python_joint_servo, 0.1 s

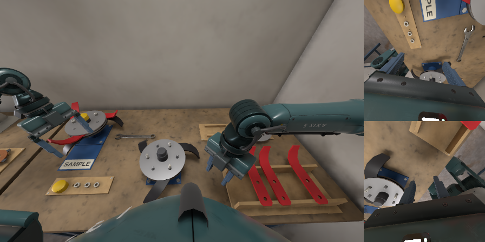R joints 91 41 -93 133 -86 80 -44, 286 -90 153, -10 12 -99, -70 -72 -2, 46. L joints 109 86 -107 108 -69 90 -87, 353 379 188, -11 -31 -94, 95 -33 0, 98. Torso joints 445. Base. Camera 112 5 528, 73 4 -69, 6 -100 0
right.servo_j([1.582, 0.710, -1.629, 2.318, -1.501, 1.403, -0.776])
right.gripper.move(0.046)
left.servo_j([1.894, 1.504, -1.864, 1.889, -1.207, 1.573, -1.516])
left.gripper.move(0.098)
torso.move(0.445)
base.move(0.000, 0.000, 0.000)

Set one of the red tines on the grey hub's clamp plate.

right.servo_j([1.574, 0.862, -1.693, 2.352, -1.566, 1.432, -1.173])
left.servo_j([1.902, 1.504, -1.864, 1.890, -1.205, 1.581, -1.513])
torso.move(0.443)
